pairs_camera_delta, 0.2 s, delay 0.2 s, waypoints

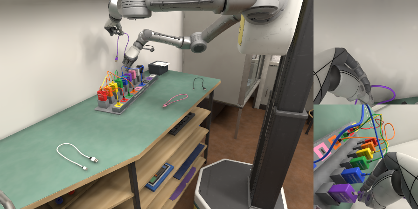R -192 -232 1312, -42 69 59, -38 46 -81, 0, tips 17 42 134, 18 56 136, 7 49 68, -11 47 60. L -220 -412 1192, 30 46 84, 89 18 -42, 0, tips 19 -46 123, 20 -55 124, 7 -49 68, -11 -47 60. Base. Camera 1373, -4 -88 -48

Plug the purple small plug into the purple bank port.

R: position x=-1 y=+5 z=+4 rotation rx=-8.1 ry=-0.2 rz=+0.2 thumb thumb_x=+4 thumb_y=+37 thumb_z=-20 index index_x=+8 index_y=-40 index_z=-24 middle middle_x=+0 middle_y=+0 middle_z=+0 ring ring_x=+0 ring_y=+0 ring_z=+0 | L: position x=-1 y=+4 z=+2 rotation rx=-0.1 ry=+0.3 rz=+0.2 grip=+1 thumb thumb_x=+5 thumb_y=-34 thumb_z=-21 index index_x=+6 index_y=+28 index_z=-24 middle middle_x=+0 middle_y=+1 middle_z=+1 ring ring_x=+0 ring_y=+0 ring_z=+0 | base forward=+0 left=+0 turn_left=+0.0
